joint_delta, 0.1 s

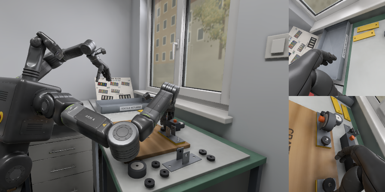R joints 11 75 34 94 92 -84 -27, 463 -533 59, 0 0 -100, 91 42 0, 77, tips 7 1 124, 23 92 126, 6 92 125, -10 40 66, -22 39 59. L joints 146 4 -84 83 91 -96 80, 497 -87 278, 0 0 -100, -100 0 0, 96, tips 15 12 123, 21 -106 124, 4 -106 125, -13 -107 122, -28 -104 102. Torso joints 103. Base. Camera -258 -816 335, 86 48 -15, 49 -87 2

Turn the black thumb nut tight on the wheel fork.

R502505483533498514537503t509497500i500500500m500500500r500501499l501500500 L499501500500500501499500 B500500500
